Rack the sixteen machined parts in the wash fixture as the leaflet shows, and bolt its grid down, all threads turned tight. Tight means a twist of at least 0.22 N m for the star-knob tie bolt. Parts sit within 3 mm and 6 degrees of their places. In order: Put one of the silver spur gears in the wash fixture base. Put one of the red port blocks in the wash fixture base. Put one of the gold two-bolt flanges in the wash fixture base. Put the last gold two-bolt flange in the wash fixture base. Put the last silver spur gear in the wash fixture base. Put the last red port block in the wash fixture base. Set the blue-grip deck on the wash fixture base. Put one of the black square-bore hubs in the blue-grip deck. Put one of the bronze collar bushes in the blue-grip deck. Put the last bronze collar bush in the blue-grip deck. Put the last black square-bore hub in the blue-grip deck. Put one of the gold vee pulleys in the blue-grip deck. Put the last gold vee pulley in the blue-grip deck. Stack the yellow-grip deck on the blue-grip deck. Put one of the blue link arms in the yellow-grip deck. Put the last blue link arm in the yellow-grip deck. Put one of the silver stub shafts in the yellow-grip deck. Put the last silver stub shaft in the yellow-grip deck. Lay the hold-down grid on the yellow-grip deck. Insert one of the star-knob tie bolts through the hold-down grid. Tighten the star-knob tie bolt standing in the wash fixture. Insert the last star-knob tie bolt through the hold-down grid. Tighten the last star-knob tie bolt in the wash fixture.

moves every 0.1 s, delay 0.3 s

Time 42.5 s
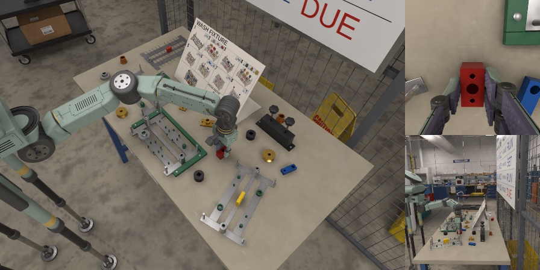C555 R520735398500600500437500578028e434676425

R452468520499540501500e461481540
R449475522500544501500e459487539
R450485521500546501500e459493536
R449494522500547502500e458500535
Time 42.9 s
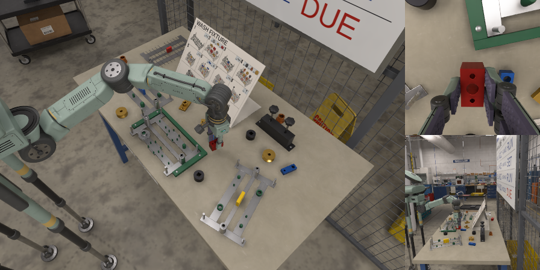C555 R510723402501600501460500592028e425667434

R448504522500545502500e458508534
R447515523500544502500e455516534
R456523519500538501500e462520528
R473528511499526501500e478521518
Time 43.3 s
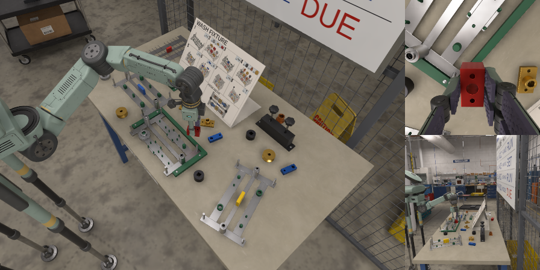C555 R488715412501600501527499596028e406663450

R487524505500515501500e491515509
R495512502
hold
hold
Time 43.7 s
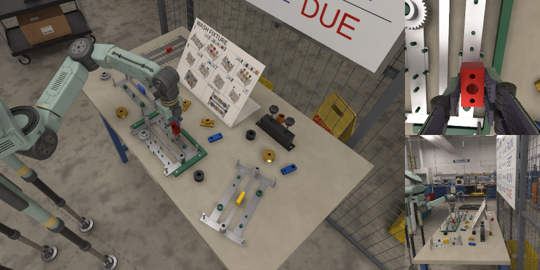C555 R470724419501600500573499568028e390671462

hold
R500501500
R500503500499500500500
R500505501
R500505501
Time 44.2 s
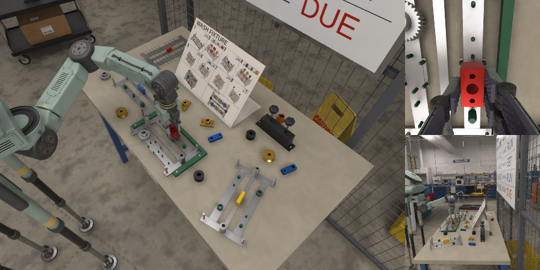C555 R469727420500600500576500565028e390673463

R500505500
R500505500
R500505500
R500506500
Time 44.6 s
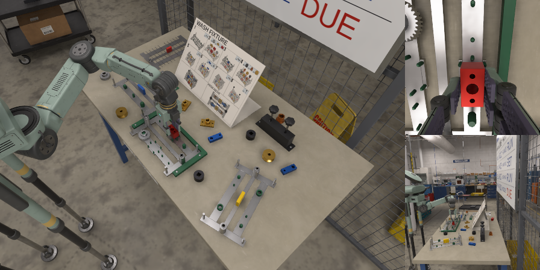C555 R469729420500600499576500565028e389674464

R500506500
R500505500
hold
hold
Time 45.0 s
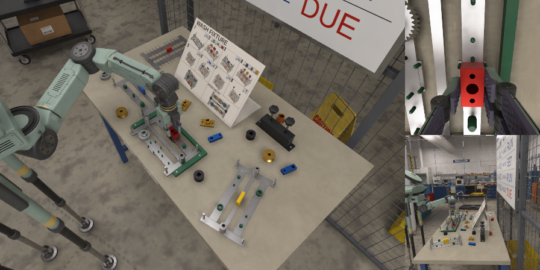C555 R469732420500600499576500565028e390676464

R500501500500500500524
hold
hold
hold
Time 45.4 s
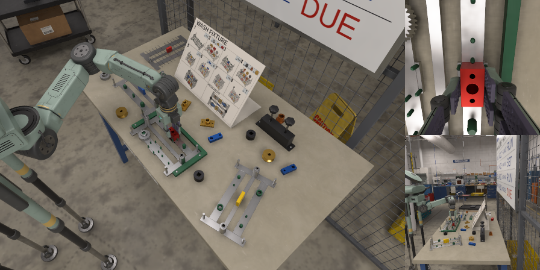C555 R469733420500600500576500565028e390676464

hold
hold
R500499500
R502489501
